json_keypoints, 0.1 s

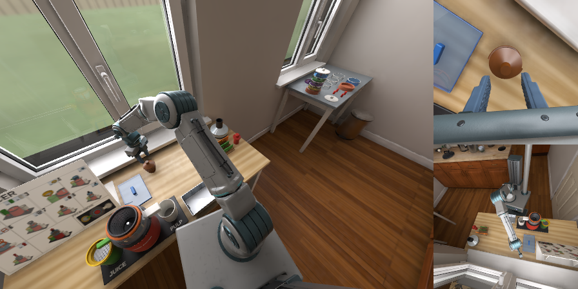R 583 304 132, 1 0 -100, 82 -57 1, 43. Base. Camera -4 120 775, 61 -26 -75, -39 -92 0
{"arm": {"points": [581.5, 305.0, 252.2, 556.7, 322.6, 131.9, 608.5, 286.4, 132.5]}, "base": [0.0, 0.0, 0.000]}

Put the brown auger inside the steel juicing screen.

{"arm": {"points": [582.2, 306.6, 231.1, 557.3, 324.1, 110.8, 609.1, 288.0, 111.4]}}
